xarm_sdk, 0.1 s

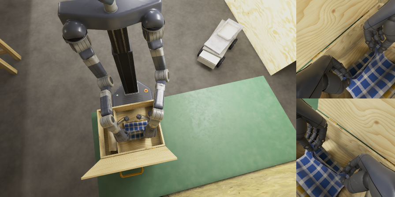R 556 -57 939, -28 19 -94, 95 22 -24, 0, tips 16 43 123, 21 57 125, 4 56 125, -12 52 121, -28 54 109. L 561 76 940, -29 -16 -94, -92 30 24, 0, tips 15 -43 123, 21 -57 126, 4 -56 125, -13 -51 122, -28 -53 109. Base. Camera 784 58 2060, -38 7 -92, 18 98 0
right.set_servo_cartesian([555.9, -56.8, 938.6, -165.6, -13.7, 99.5])
right.set_gripper_position(0)
right.move_thumb(15.8, 43.1, 122.5)
right.move_index(21.0, 56.8, 125.4)
right.move_middle(4.4, 55.9, 124.7)
right.move_ring(-12.4, 51.5, 121.4)
right.move_little(-27.7, 53.6, 109.4)
left.set_servo_cartesian([560.8, 76.5, 939.7, 165.8, -13.6, -104.3])
left.set_gripper_position(0)
left.move_thumb(15.4, -42.9, 123.1)
left.move_index(20.6, -56.8, 125.7)
left.move_middle(3.5, -55.5, 124.6)
left.move_ring(-12.5, -50.7, 121.7)
left.move_little(-27.6, -52.7, 109.2)
base.move(0.0, 0.0, 0.0)

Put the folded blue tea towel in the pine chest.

right.set_servo_cartesian([562.6, -56.9, 929.5, -165.8, -13.6, 99.5])
right.move_thumb(17.2, 59.0, 115.6)
right.move_index(20.2, 45.5, 121.2)
right.move_middle(4.6, 51.2, 122.6)
right.move_ring(-12.4, 51.4, 121.4)
left.set_servo_cartesian([567.4, 76.7, 930.7, 165.7, -13.6, -103.8])
left.move_thumb(17.4, -59.5, 115.8)
left.move_index(20.1, -44.8, 120.8)
left.move_middle(3.9, -51.9, 123.0)
left.move_little(-27.6, -52.6, 109.2)
